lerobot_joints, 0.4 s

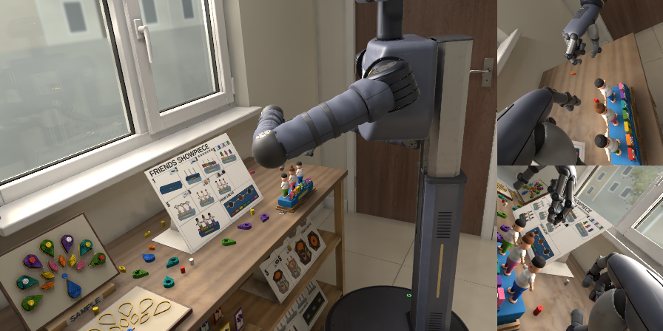R joints -31 3 35 128 75 -62 -61, 349 -291 872, 44 23 -87, 77 40 50, 19, tips 16 23 106, 17 71 107, 6 43 75, -10 40 66, -21 39 60. L joints 68 21 -87 108 69 -55 0, 394 -90 926, 0 0 -100, -6 100 0, 96, tips 15 12 123, 24 -106 124, 6 -106 125, -10 -41 66, -21 -39 60. Torso joints 733. Base. Camera 210 1237 1443, 21 -91 -36, -98 -19 -10
{"right_j1.pos": -31.0, "right_j2.pos": 3.0, "right_j3.pos": 34.6, "right_j4.pos": 127.9, "right_j5.pos": 75.0, "right_j6.pos": -62.4, "right_j7.pos": -61.3, "right_grip.pos": 20, "right_thumb_x.pos": 16.4, "right_thumb_y.pos": 23.0, "right_thumb_z.pos": 106.4, "right_index_x.pos": 16.7, "right_index_y.pos": 71.1, "right_index_z.pos": 107.5, "right_middle_x.pos": 6.1, "right_middle_y.pos": 43.4, "right_middle_z.pos": 74.6, "right_ring_x.pos": -10.3, "right_ring_y.pos": 40.4, "right_ring_z.pos": 65.5, "right_little_x.pos": -21.2, "right_little_y.pos": 39.3, "right_little_z.pos": 59.5, "left_j1.pos": 68.3, "left_j2.pos": 20.9, "left_j3.pos": -86.7, "left_j4.pos": 108.3, "left_j5.pos": 69.1, "left_j6.pos": -54.9, "left_j7.pos": 0.1, "left_grip.pos": 100, "left_thumb_x.pos": 15.1, "left_thumb_y.pos": 12.0, "left_thumb_z.pos": 122.9, "left_index_x.pos": 23.8, "left_index_y.pos": -105.8, "left_index_z.pos": 124.3, "left_middle_x.pos": 6.0, "left_middle_y.pos": -106.3, "left_middle_z.pos": 125.2, "left_ring_x.pos": -10.3, "left_ring_y.pos": -40.7, "left_ring_z.pos": 65.5, "left_little_x.pos": -21.1, "left_little_y.pos": -39.3, "left_little_z.pos": 59.7, "t1.pos": 732.9, "forward.pos": 0.0, "left.pos": 0.0, "turn_left.pos": 0.0}

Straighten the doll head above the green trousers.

{"right_j1.pos": -31.0, "right_j2.pos": 3.0, "right_j3.pos": 34.6, "right_j4.pos": 127.9, "right_j5.pos": 75.0, "right_j6.pos": -62.4, "right_j7.pos": -61.2, "right_grip.pos": 20, "right_thumb_x.pos": 16.3, "right_thumb_y.pos": 22.9, "right_thumb_z.pos": 106.4, "right_index_x.pos": 16.3, "right_index_y.pos": 71.1, "right_index_z.pos": 108.0, "right_middle_x.pos": 6.1, "right_middle_y.pos": 43.4, "right_middle_z.pos": 74.6, "right_ring_x.pos": -10.3, "right_ring_y.pos": 40.5, "right_ring_z.pos": 65.1, "right_little_x.pos": -21.5, "right_little_y.pos": 39.4, "right_little_z.pos": 59.9, "left_j1.pos": 67.4, "left_j2.pos": 20.9, "left_j3.pos": -87.1, "left_j4.pos": 108.0, "left_j5.pos": 67.6, "left_j6.pos": -54.4, "left_j7.pos": 1.3, "left_grip.pos": 76, "left_thumb_x.pos": 14.9, "left_thumb_y.pos": -5.7, "left_thumb_z.pos": 124.1, "left_index_x.pos": 23.8, "left_index_y.pos": -90.9, "left_index_z.pos": 125.2, "left_middle_x.pos": 6.0, "left_middle_y.pos": -93.6, "left_middle_z.pos": 125.2, "left_ring_x.pos": -10.3, "left_ring_y.pos": -40.7, "left_ring_z.pos": 65.7, "left_little_x.pos": -21.5, "left_little_y.pos": -39.4, "left_little_z.pos": 59.0, "t1.pos": 732.9, "forward.pos": 0.0, "left.pos": 0.0, "turn_left.pos": 0.0}
